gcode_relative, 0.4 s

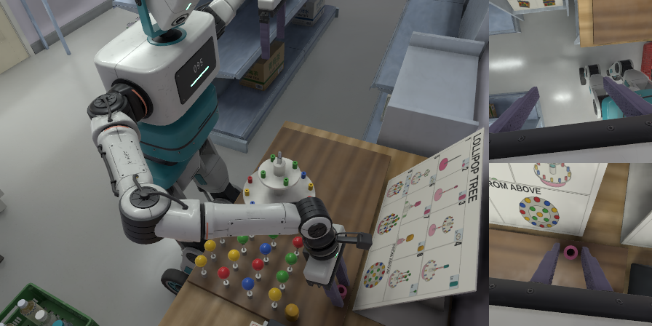R 640 -318 31, 34 -1 -94, -5 -100 0, 42. L 250 299 258, 0 0 -100, 0 -100 0, 128. Base. Camera 612 -690 823, -31 61 -73, 92 40 -6

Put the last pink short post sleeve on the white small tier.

T1 G91 G1 X0.1 Y0.1 Z5.1 A0.0 B0.0 C0.3 S14.4
